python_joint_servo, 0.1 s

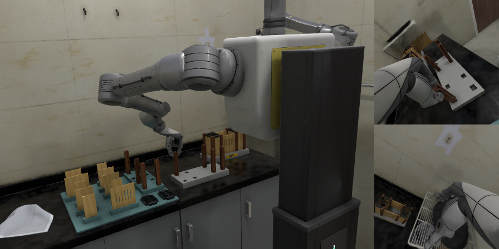R joints 58 88 -34 87 -99 76 -158, 634 -480 533, 0 0 -100, 99 -14 0, 104, tips 9 -10 133, 25 112 135, 7 113 135, -11 113 131. L joints 72 39 -90 86 111 -36 -48, 637 48 141, 0 -1 -100, 2 100 -1, 5, tips 16 -36 134, 17 -64 135, 7 -49 68, -11 -47 60. Torso joints 799. Base. Camera -608 692 647, 84 -48 -25, -51 -86 -5
right.servo_j([1.008, 1.533, -0.590, 1.513, -1.724, 1.329, -2.751])
right.gripper.move(0.104)
right.move_thumb(0.009, -0.010, 0.133)
right.move_index(0.025, 0.112, 0.135)
right.move_middle(0.007, 0.113, 0.135)
right.move_ring(-0.011, 0.113, 0.131)
left.servo_j([1.258, 0.680, -1.572, 1.493, 1.932, -0.628, -0.830])
left.gripper.move(0.005)
left.move_thumb(0.016, -0.036, 0.134)
left.move_index(0.017, -0.064, 0.135)
left.move_middle(0.007, -0.049, 0.068)
left.move_ring(-0.011, -0.047, 0.060)
torso.move(0.799)
base.move(0.000, 0.000, 0.000)

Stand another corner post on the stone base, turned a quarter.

left.servo_j([1.257, 0.681, -1.573, 1.493, 1.931, -0.627, -0.830])
left.gripper.move(0.000)
left.move_thumb(0.016, -0.037, 0.134)
left.move_index(0.017, -0.063, 0.135)
left.move_ring(-0.011, -0.046, 0.060)
